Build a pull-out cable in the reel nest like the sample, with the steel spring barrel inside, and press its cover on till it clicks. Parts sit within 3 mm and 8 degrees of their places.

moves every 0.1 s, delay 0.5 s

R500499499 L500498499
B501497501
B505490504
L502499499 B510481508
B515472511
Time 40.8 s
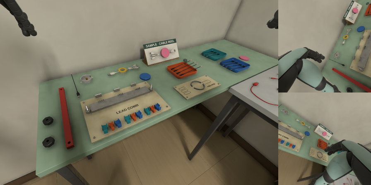C542 R548510286500600500492500600081t513490603i518589604m503590605e613502247 L445522306500600500508500400081t513510603i518411604m503410605e389512252

B519463514
B523456517
B526450519
B528446521
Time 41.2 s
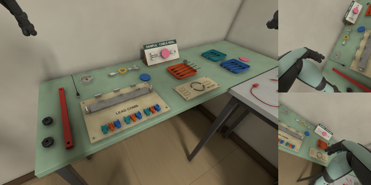C542 R548510286501600500492500600081t513490603i518589604m503590605e615502248 L446522307501600500508500400081t513510603i518411604m503410605e390513253

B529444522
B530443522
B530443522
B529445522
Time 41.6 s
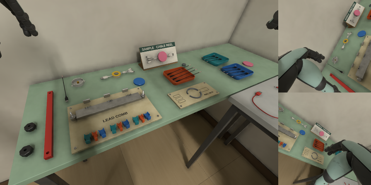C542 R548510286500600500492500600081t513490603i518589604m503590605e614502248 L446522306500600500508500400081t513510603i518411604m503410605e389513252

B527449520
B524454518
B520460515
R497497497 B516468512
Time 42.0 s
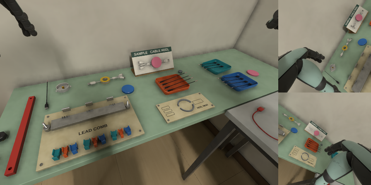C542 R548510286500600500492500600081t513490603i518589604m503590605e611502245 L445522306500600500508500400081t513510603i518411604m503410605e386513251

B512477509
B507487505
hold
hold
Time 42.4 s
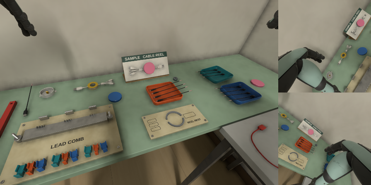C542 R548510286500600500492500600081t513490603i518589604m503590605e612502247 L445522306500600500508500400081t513510603i518411604m503410605e388512251

hold
hold
hold
L497503504500499500500t500497501i500503501m500504500
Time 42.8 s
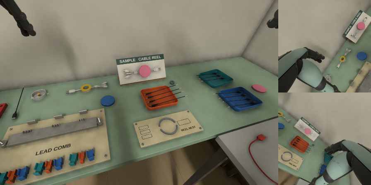C542 R547510286500600500492500600081t513490603i518589604m503590605e612501247 L445522306500600500508500400081t513510603i518411604m503410605e387512250

L490507507500498500500t500491501i500509501m500509500
L484512511500497500500m500502500
R499498498 L480516516500496500500t500487503i500508502m500505501
L476521521501494500500t500499500i500500499m500502500
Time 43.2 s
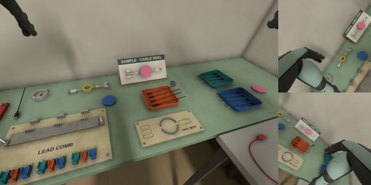C542 R548510286500600500492500600081t513490603i518589604m503590605e613502247 L446522306500600500508500400081t513510603i518411604m503410605e389512252

L473526523501494500500t500497500i500503500m500504500
L472528523500494500500t500502499i500501499m500504500
L473529523500493501500t500500499i500502500m500504500
L474530523501493501500t500495500i500504500m500503500
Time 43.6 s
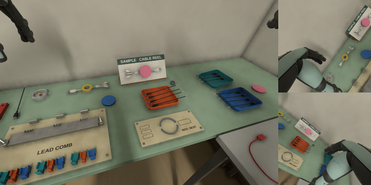C542 R548510286500600500492500600081t513490603i518589604m503590605e613502247 L440527311500600499511499401072t513502605i518420606m503416605e387515251

L475531522501494500500t501476499i500516500m500508499
L476532521501494500500t499500500i500499500m500500499
L476533520500493501500t500505499i500496500m500499500
L478534519500493500500m500497500
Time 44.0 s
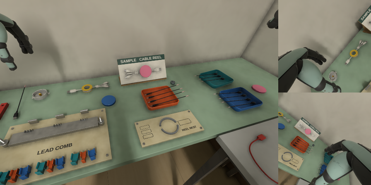C542 R548510286500600500492500600081t513490603i518589604m503590605e613502247 L428539321500600499521499402066t513500605i518422606m504420606e383523251

L480535518501494500500t500506499i500497499
L481534516501494501500
L484532514501495500500
L488526510501496500500
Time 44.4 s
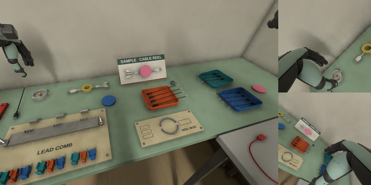C542 R548510286500600500492500600081t513490603i518589604m503590605e613502247 L417554331500600500530500405050t513489605i518429606m504425605e381530251

L492518506501497501500
L497509503500498500500
L499501500500499500500
hold
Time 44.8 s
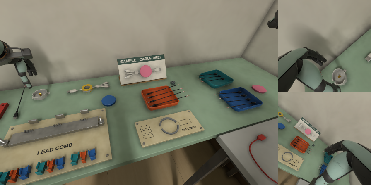C542 R548510286500600500492500600081t513490603i518589604m503590605e613502247 L407572340500600499540499408063t513498604i518423605m504422605e381539253

hold
L501498499
hold
L501497499
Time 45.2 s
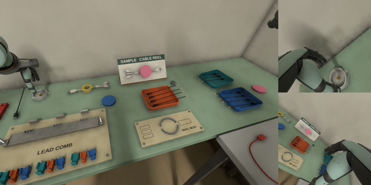C542 R548510286500600500492500600081t513490603i518589604m503590605e613502247 L405578342500600499543499410063t513498604i518423605m504422605e381542254

L501496499
hold
L501498498
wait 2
L500507498
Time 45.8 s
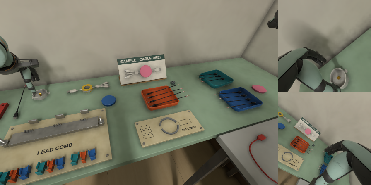C542 R548510286500600500492500600081t513490603i518589604m503590605e613502247 L405577342500600500543500410063t513498604i518423605m504422605e381542254

L499517497
L499519498
L500516498
L501512498
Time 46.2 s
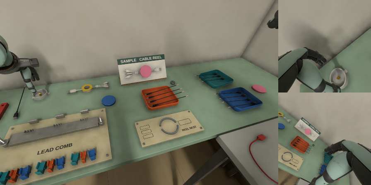C542 R548510286500600500492500600081t513490603i518589604m503590605e613502247 L405577342500600500543500410063t513498604i518423605m504422605e381542254

L501507499
L500503499
hold
hold
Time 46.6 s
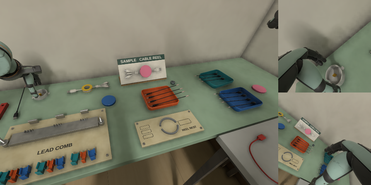C542 R548510286500600500492500600081t513490603i518589604m503590605e613502247 L405583342500600500543500410063t513498604i518423605m504422605e380544254

hold
hold
Lt500497500i500504500m500503500
Lt500494500i500506500m500505500
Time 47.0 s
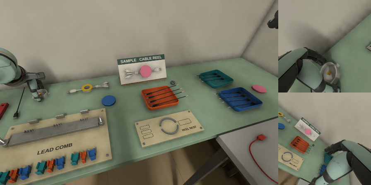C542 R548510286500600500492500600081t513490603i518589604m503590605e613502247 L405588342500600500543500410063t513498604i518423605m504422605e380546253

Li500506500m500505500
Lt500495500i500506500m500505500
Lt500495500i500506500m500505500
Lt500495500i500506500m500505500
Lt500495500i500505500m500505500
Lt500501500i500500501m500505500
Li500499500m500505500
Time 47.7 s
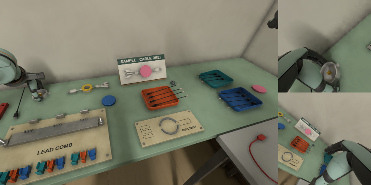C542 R548510286500600500492500600081t513490603i518589604m503590605e613502247 L405588342500600500543500410054t513494604i518428605m504426605e380546253

Lt500496500i500502500m499500500
Lt500490499i500506499m500500499
Lt500485499i500508499m500501500
Lt500488499m501503499
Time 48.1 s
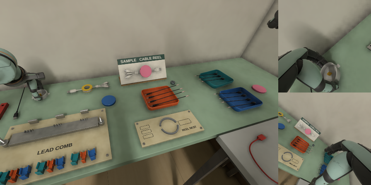C542 R548510286500600500492500600081t513490603i518589604m503590605e613502247 L405588342500600500543500410046t513491604i518433605m504433605e380546253

Lt501488499i499508499m500505500
Lm500505499
hold
hold
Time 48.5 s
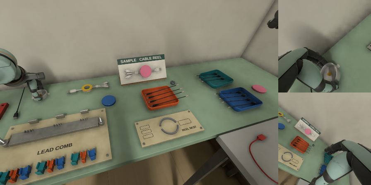C542 R548510286500600500492500600081t513490603i518589604m503590605e613502247 L405588342500600500543500410044t513490604i518433605m503432605e380546253

L500491499
L501482499
L507474497
L514470495500501500500
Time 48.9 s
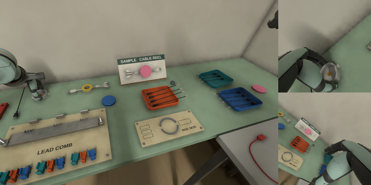C542 R548510286500600500492500600081t513490603i518589604m503590605e613502247 L405588342500600500543500410044t513490604i518434605m503433605e380546253

L527472491500502500500
L539476488500503500500
L544481487500503500500
L546486486500503500500
